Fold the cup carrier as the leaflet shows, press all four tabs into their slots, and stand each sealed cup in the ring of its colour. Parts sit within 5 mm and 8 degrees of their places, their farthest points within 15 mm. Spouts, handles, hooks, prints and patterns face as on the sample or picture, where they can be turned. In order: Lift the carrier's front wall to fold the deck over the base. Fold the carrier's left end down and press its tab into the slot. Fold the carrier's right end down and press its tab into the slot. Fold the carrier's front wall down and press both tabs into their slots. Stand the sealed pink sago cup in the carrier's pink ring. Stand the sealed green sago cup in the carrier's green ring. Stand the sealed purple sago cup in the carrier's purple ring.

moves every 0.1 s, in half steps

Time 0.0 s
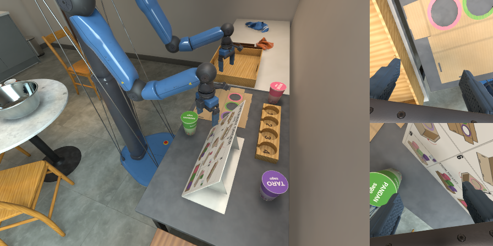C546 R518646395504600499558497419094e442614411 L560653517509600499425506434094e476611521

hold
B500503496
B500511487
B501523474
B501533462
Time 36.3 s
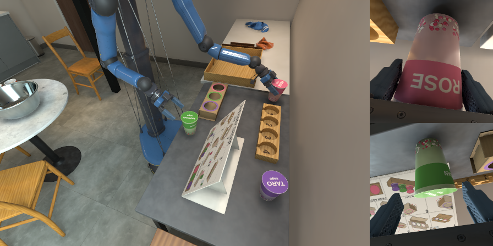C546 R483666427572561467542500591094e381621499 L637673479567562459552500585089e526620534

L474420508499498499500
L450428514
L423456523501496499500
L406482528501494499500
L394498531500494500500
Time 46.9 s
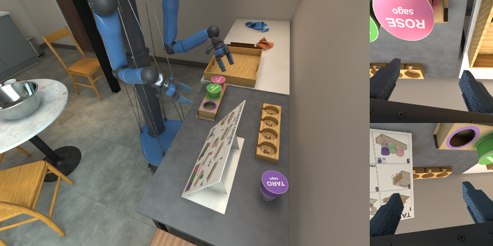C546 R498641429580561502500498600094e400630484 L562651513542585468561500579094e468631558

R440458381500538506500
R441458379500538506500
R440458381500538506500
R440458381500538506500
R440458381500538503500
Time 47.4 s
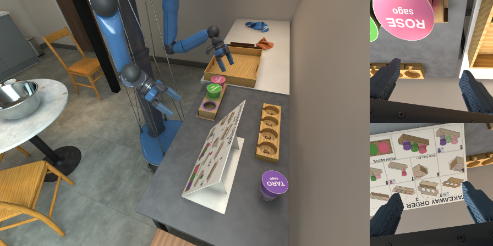C546 R482630397572564475534498594094e411632476 L562651513542585468561500579094e468631558

R437458381500538503500
R437458384500536506500
R441460391500534506500
R454468414500528503500
R469478441500520503500
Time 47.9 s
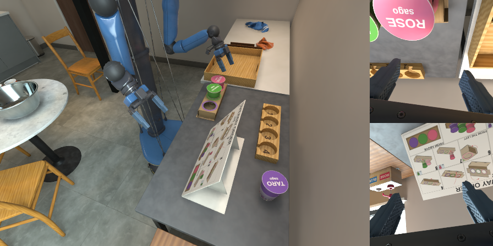C546 R467620370560567456560499580094e417631457 L562651513542585468561500579094e468631558

R484488471
hold
R500498500
hold
hold
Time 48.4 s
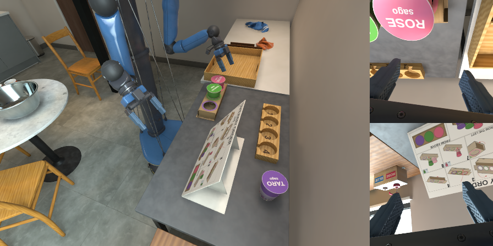C546 R465619367559567454562500579094e417631454 L562651513542585468561500579094e468631558

B500498502
B499495504
B499490507
B498486509
B498483512
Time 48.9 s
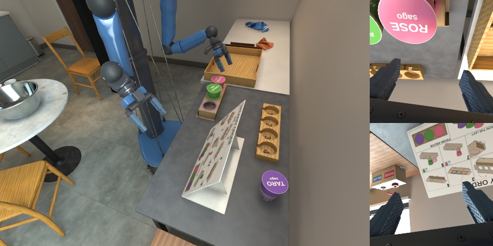C546 R466619365560567456560500580094e416631451 L559651513543585469559500580094e464631556

B497479514
B497475517
B496472520
B496469523
B496466524
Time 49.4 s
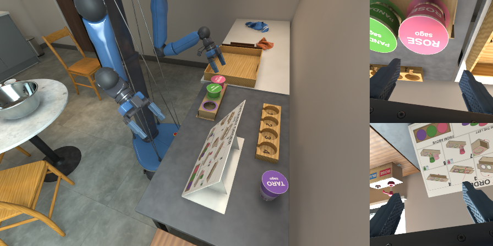C546 R467619358563567460554500584094e410631440 L548651512545585472553500585094e452631549

B496463526
B496460528
B495457531
B495455533
B495453534
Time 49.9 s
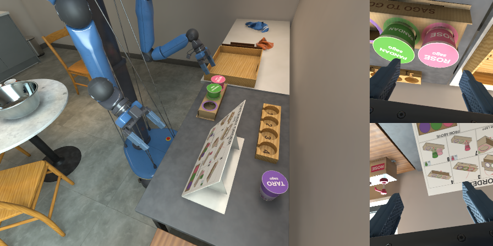C546 R469619346567567468544500590094e404631422 L532651509548585477543500590094e432631535

B495450535
L500500500 B494448536
B494447537
B494446538
B495445539
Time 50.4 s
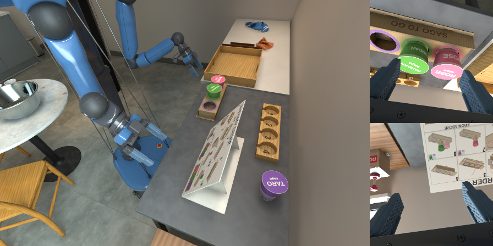C546 R473619332571567478530500595094e398631399 L512651502551585485530500596094e411631514

B495445540
B494444540
B494444540
B494443540
B494444540
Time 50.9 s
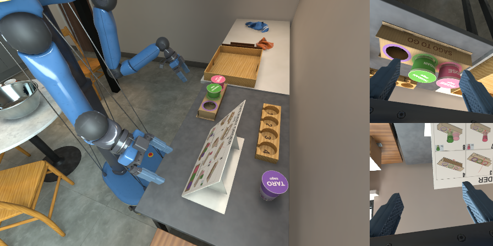C546 R481619318574567489515500599094e396631372 L493651492553585493514500599094e391631488

B494445539
B494446539
B494446538
B495448537
R500500500 B495449536
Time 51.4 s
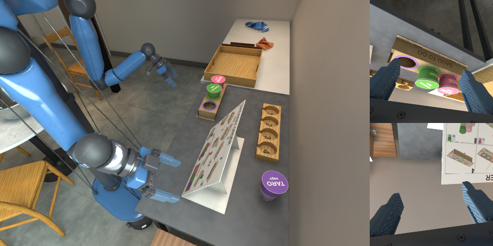C546 R490619306574567500500500600094e398631347 L476651480553585500500500600094e375631460

B495452534
B495454533
B495456531
B495458530
B495461528
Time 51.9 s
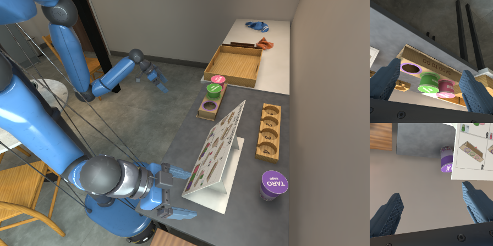C546 R499619297574567509488500599094e403631326 L464651468553585507487500599094e366631436

B496464526
B496467523
B496471521
B497474518
B497478516
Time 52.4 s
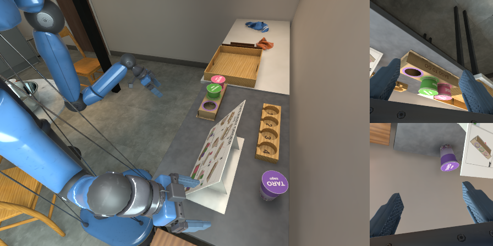C546 R505619291573567515480500598094e407631311 L456651459552585511479500598094e361631418

B497481514
B498485511
B499488508
B499492505
hold
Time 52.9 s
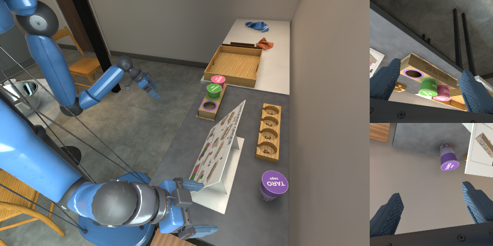C546 R508619289572567518477499597094e410631305 L453651455551585513476500597094e359631410

hold
hold
hold
hold
hold
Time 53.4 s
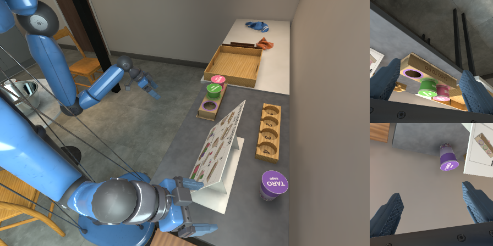C546 R508619290572567517477500597094e410631305 L453651456551585513476500597094e359631410

hold
R500502500 L500502500
R499510501e500510500 L500510500e500510500
R499520501e501522499 L499522501e500524500
R500530500e501534499 L499532501e500534500
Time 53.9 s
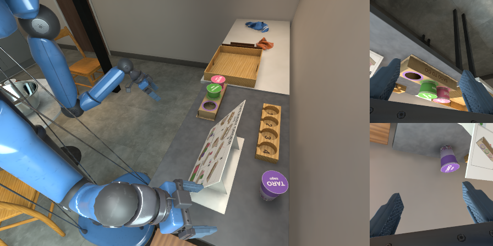C546 R508623289572567518477500597094e409633305 L453654455551585513476500597094e359633410

R501538499e500538500 L500538500e500538500
R501548499e494542503 L501546499e499540499
R500550500e494542503 L501550499e496540498
R500544500e499542501 L500544500e499540499
R499542501e499540501 L499542501e499540499
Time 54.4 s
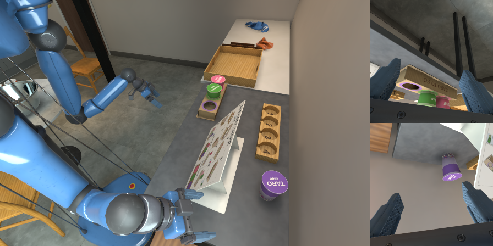C546 R508635289572567518477500597094e409644306 L453667455551585513476500597094e359644409

R500538500e500540500 L499538501e500540500
R500538500e501540499 L500538500e500540500
R500540500e500540500 L501540499e500540500
R500538500e500540500 L500538500e500540500
R500540500e500540500 L500538500e500540500
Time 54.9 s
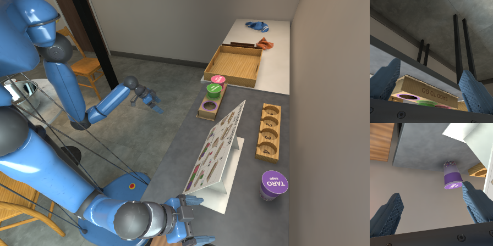C546 R508647289572567518477500597094e408655306 L453678455551585513476500597094e359655409

R500538500e500540500 L500538500e501540501
R500538500e500540500 L500538500e500540500
R500536500e501540499 L500536500e500540500
R500538500e500540500 L500536500e500540500
R500538500e500540500 L500538500e500540500
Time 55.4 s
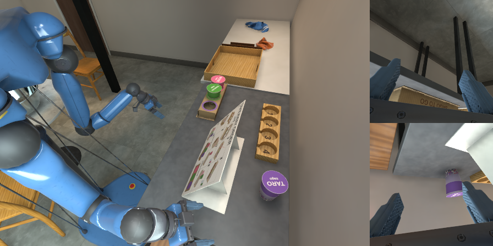C546 R508658289572567517477500597094e409667306 L453689455551585513476500597094e359666409

R500540500e500540500 L500540500e500540500
R500540500e500540500 L500540500e500540500
R499540501e500540500 L500540500e500540500
R497538500e500540500 L499540501e500540500
R499536499e501540499 L499536501e500540500
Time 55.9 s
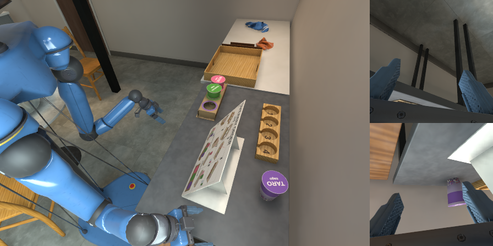C546 R508669289572567518477500597094e408678306 L453700455551585513476500597094e359677409

R500530500e506538497 L500530500e503540503
R500520500e507532496 L501520499e506534503
R500508500 L500510500
hold
hold
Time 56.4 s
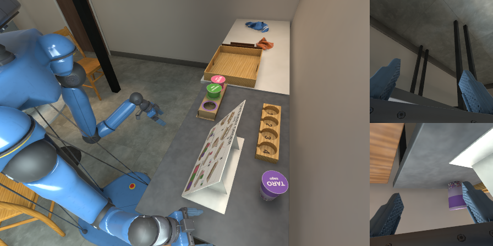C546 R508672289572567517477500597094e410684305 L453704455551585513476500597094e360684410

hold
R500502500
hold
R516496502501496499500
R535490505500488497500
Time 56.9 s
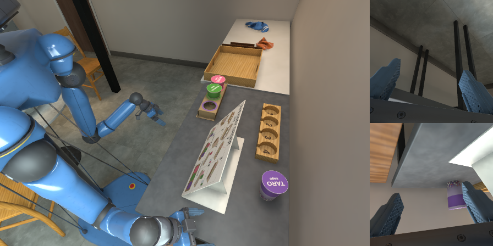C546 R510672290572566520474499597094e411684305 L453704455551585513476500597094e359684410

R559484507502480496500
R583478509503474494500
R594476515503470492500
R597480521503468492500
R594484530505470490500
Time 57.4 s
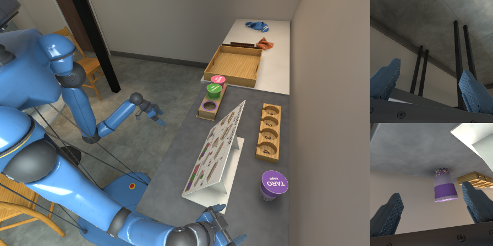C546 R534666294568561540450499586094e431676297 L453704455551585513476500597094e359684410

R592490539507472490500
R591498546507472490500
R586506553506474492500
R583510556506476492500
R582510558507476490500
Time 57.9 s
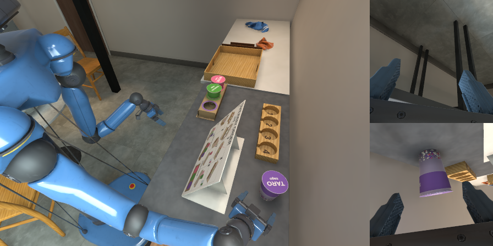C546 R558667308560553561429499571094e450665295 L453704455551585513476500597094e359684410

R568508549506482492500
R548506537504486493500
R528504521
hold
R500500500500500500500
hold
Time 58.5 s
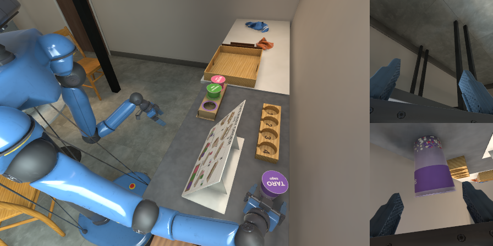C546 R568668315556549567423500564094e459656295 L453704455551585513476500597094e359684410

R500500500
R507508510
R513516523
R523524536
R534530545
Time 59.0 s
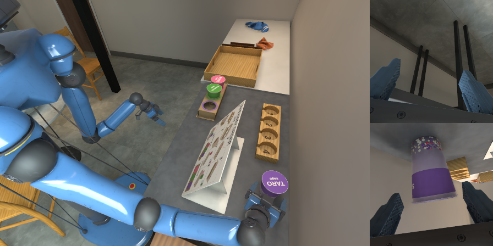C546 R571672319556549567423500564094e461655297 L453704455551585513476500597094e359684410

R537532545
R533530541
R526522533
R521516525
R511510514
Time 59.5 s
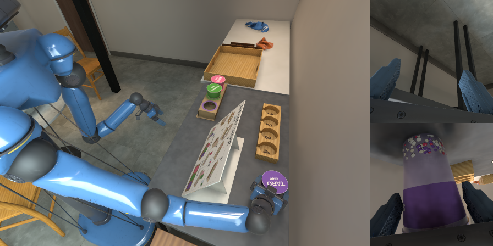C546 R579679329556549567423500564094e467648301 L453704455551585513476500597094e359684410

hold
R500500500
R500500500500500500497
hold
hold
R499498499500500500497
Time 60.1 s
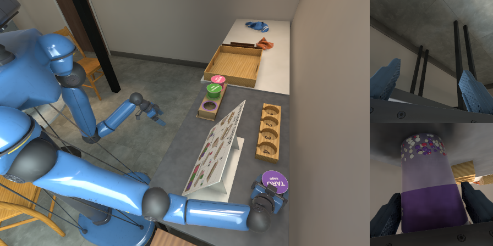C546 R580679330556549567423500564091e468647302 L453704455551585513476500597094e359684410

hold
R500500500500500500497
hold
R500500500500500500497
hold
hold
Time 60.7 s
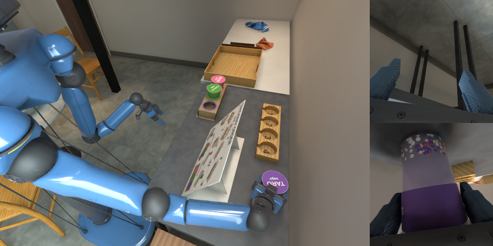C546 R579679330556549567423500564087e468647302 L453704455551585513476500597094e359684410

R500486500
R500468500
R497442500
R492420497
R480404494 L497498500
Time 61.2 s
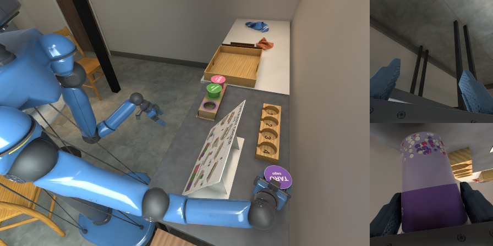C546 R578666330555549567423500564087e467648302 L454704455551585513476500597094e359684410

R471396492
R463394490
R463390490
R463390490
R462390492
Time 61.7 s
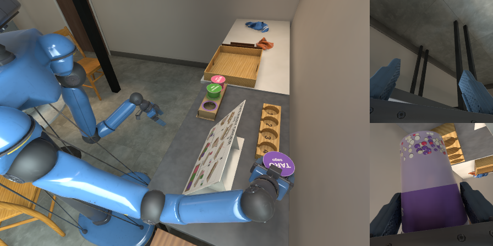C546 R569638327556549567423500564087e467648300 L453704455551585513476500597094e359684410

R460392499
R459396512
R455400528501504499500
R452408545501506499500
R451422565500506500500
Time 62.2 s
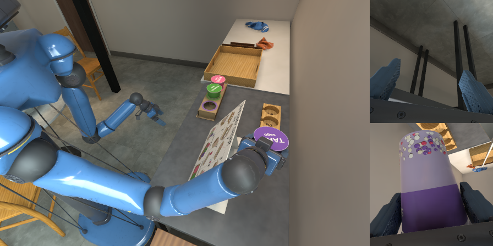C546 R557612334558549565425500567087e470644301 L453704455551585513476500597094e359684410

R454434579500506500500
R455448589500508500500
R456460594501508499500
R458470598501508499500
R459478599500510500500
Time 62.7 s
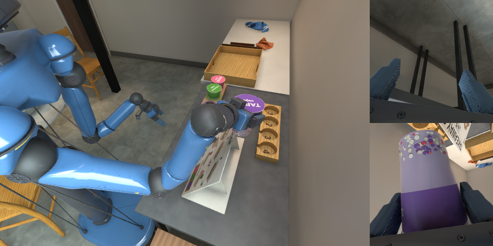C546 R545601359563549560431500573087e471643318 L453704455551585513476500597094e359684410

R462490602500510500500
R463502601501508499500
R466516601501506499500
R470530597500506500500
R473544594500506500500
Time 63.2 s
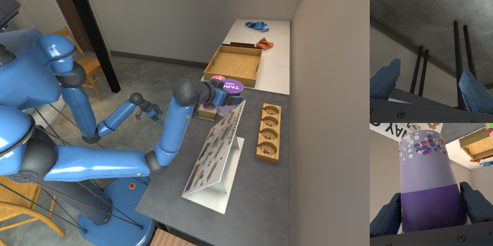C546 R536606387568549555437500578087e464647339 L453704455551585513476500597094e359684410

R475552590500506500500
R479560586500506500500
R482566583500506500500
R481568581501504499500
R482566580501504499500
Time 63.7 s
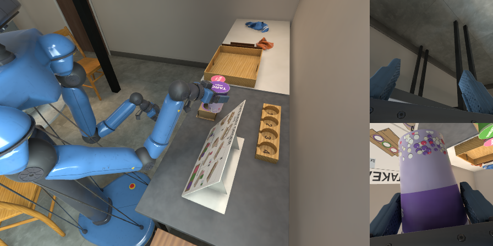C546 R531624411571548551441500581087e449656350 L453704455551585513476500597094e359684410

R482566580500504500500
R482566583500504500500
R482566583500506500500
R482566580
R482566580501504499500
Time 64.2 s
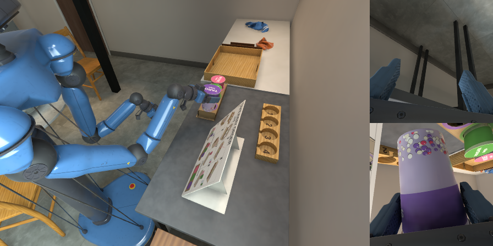C546 R527644434573549548445500584087e439660357 L453704455551585513476500597094e359684410

R483566582501506499500
R490560586
R499552586500502500500
R510538578501502501500
R519524567
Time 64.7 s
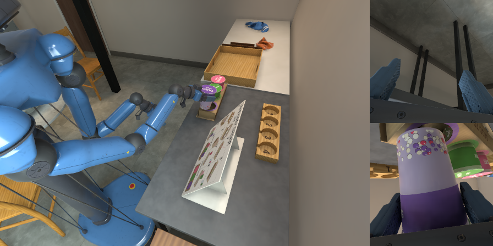C546 R527659457575549545448500585087e436654367 L453704455551585513476500597094e359684410

R518510549
R515504530
R508498514
hold
hold
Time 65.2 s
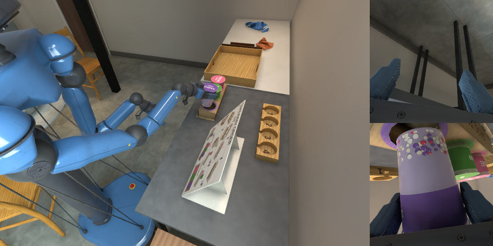C546 R529661463575549546448500585087e439646373 L453704455551585513476500597094e359684410

hold
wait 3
R500494500
hold
hold
hold
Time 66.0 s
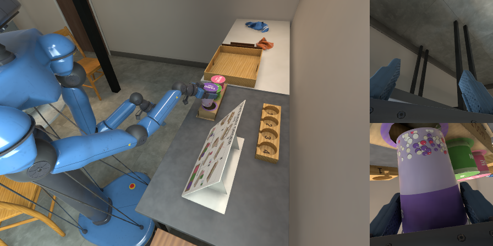C546 R530660463575549546448499585087e439646373 L453704455551585513476500597094e359684410

R508506503
R517518506
R513530505502502496500
R501538499503502494500
R492542494505500490500
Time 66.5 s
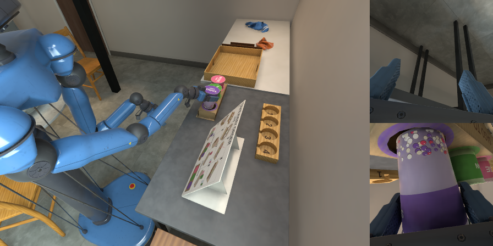C546 R532667464576547545449500586087e440645373 L453704455551585513476500597094e359684410

R490538493509500486500
R490534495507500487500
R492528497504498493500
R494522500
R497520500500500500507
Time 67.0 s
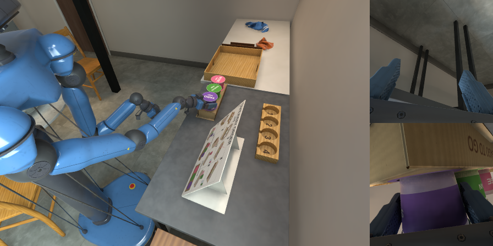C546 R531677463579538548448500586087e437650370 L453704455551585513476500597094e359684410

R499508501
hold
R497504500
hold
hold
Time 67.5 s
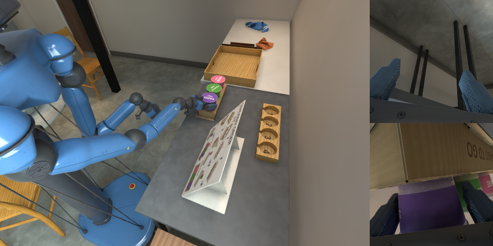C546 R530678463579538548448500586094e437650371 L453704455551585513476500597094e359684410

hold
hold
hold
R500502500
hold
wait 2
